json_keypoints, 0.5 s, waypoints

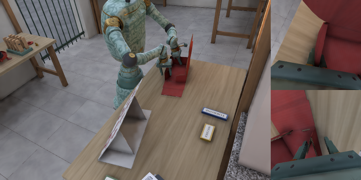R 430 -137 40, 13 6 -99, -97 -18 -14, 57. L 474 70 25, 36 8 -93, 19 -98 -1, 9. Base. Camera 925 -1324 978, -43 64 -64, 87 48 -10
{"right": {"points": [414.1, -144.1, 159.1, 467.2, -129.9, 45.8, 392.3, -143.4, 35.0]}, "left": {"points": [431.2, 60.4, 136.7, 477.1, 55.7, 25.0, 471.8, 84.0, 25.4]}, "base": [0.0, 0.0, 0.000]}

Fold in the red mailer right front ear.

{"right": {"points": [442.8, -235.5, 163.3, 492.4, -220.1, 50.4, 429.8, -231.5, 39.8]}, "left": {"points": [430.1, 58.8, 121.3, 475.9, 60.2, 9.9, 472.2, 79.8, 10.4]}, "base": [0.1, -0.2, -0.001]}
